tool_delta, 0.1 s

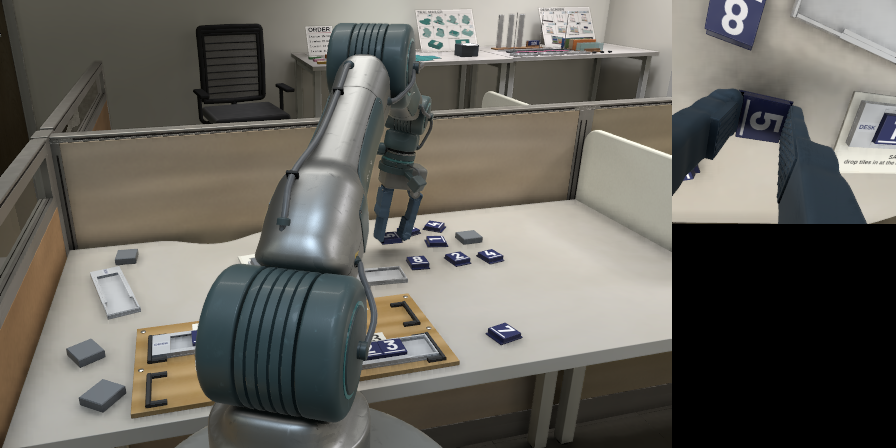R 92 487 1141, -17 98 -4, -96 -18 -24, 35. Base. Camera 532, 0 38 93, 100 0 0

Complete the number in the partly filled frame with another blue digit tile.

R523531485501498516492 B500500500
